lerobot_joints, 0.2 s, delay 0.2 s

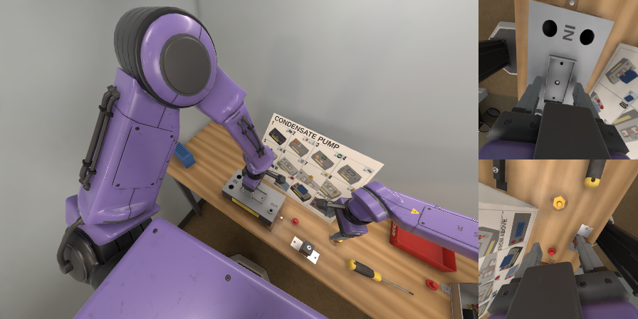R joints 117 51 50 128 71 78 -64, 389 -183 126, 0 0 -100, -93 -37 0, 65. L joints 143 -7 20 120 -10 -28 126, 404 116 105, 0 0 -100, 99 -11 0, 60. Torso joints 801. Base. Camera 118 32 689, 54 27 -80, 45 -89 0
{"right_j1.pos": 117.4, "right_j2.pos": 51.4, "right_j3.pos": 49.9, "right_j4.pos": 127.7, "right_j5.pos": 71.0, "right_j6.pos": 77.8, "right_j7.pos": -64.0, "right_grip.pos": 69, "left_j1.pos": 142.8, "left_j2.pos": -6.6, "left_j3.pos": 19.8, "left_j4.pos": 119.8, "left_j5.pos": -10.0, "left_j6.pos": -27.8, "left_j7.pos": 125.8, "left_grip.pos": 64, "t1.pos": 801.1, "forward.pos": 0.0, "left.pos": 0.0, "turn_left.pos": 0.0}

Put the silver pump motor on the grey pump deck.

{"right_j1.pos": 114.3, "right_j2.pos": 51.1, "right_j3.pos": 51.3, "right_j4.pos": 136.5, "right_j5.pos": 64.6, "right_j6.pos": 77.8, "right_j7.pos": -33.6, "right_grip.pos": 89, "left_j1.pos": 148.9, "left_j2.pos": 4.8, "left_j3.pos": 8.6, "left_j4.pos": 124.1, "left_j5.pos": -11.4, "left_j6.pos": -30.9, "left_j7.pos": 123.9, "left_grip.pos": 64, "t1.pos": 800.7, "forward.pos": -0.1, "left.pos": 0.0, "turn_left.pos": 0.0}
